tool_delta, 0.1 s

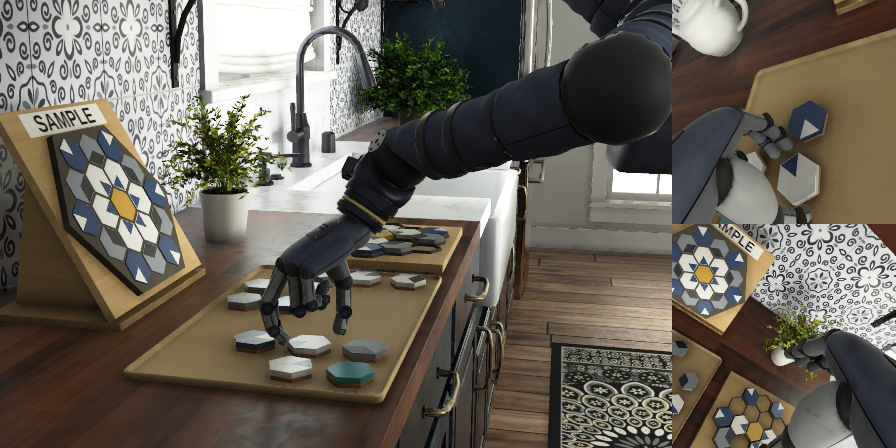R 92 -46 1335, 0 100 0, -96 0 28, 96, tips 15 -12 123, 21 106 124, 4 106 125, -13 107 122, -28 104 102. L -31 334 980, 0 100 0, 94 0 34, 55, tips 15 -11 125, 24 -81 125, 6 -82 125, -10 -40 66, -21 -39 59. Camera 1283, 0 21 98, 100 0 0

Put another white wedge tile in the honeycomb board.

R500500500 L500500512500500501492t500495500i500505500m500505500r500500499l500500500
